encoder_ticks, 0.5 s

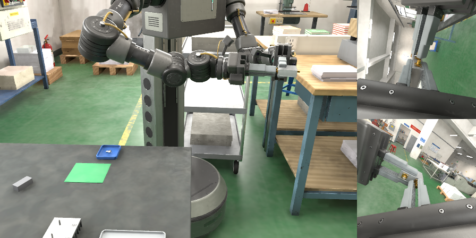R joints 60 56 -94 111 30 -16 -159, 633 -219 236, 84 54 0, 40 -62 67, 7. L joints 35 -13 -24 75 -32 -17 105, 648 -188 236, 53 -85 0, 0 0 -100, 19. Torso joints 753. Camera 1082 -988 468, -67 62 -41, 68 74 0
2731,2688,981,3309,2390,1868,242,7,2446,1898,1772,2905,1681,1853,3238,19,753

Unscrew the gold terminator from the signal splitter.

2731,2687,982,3306,2389,1870,240,0,2445,1898,1772,2906,1685,1852,3236,0,753
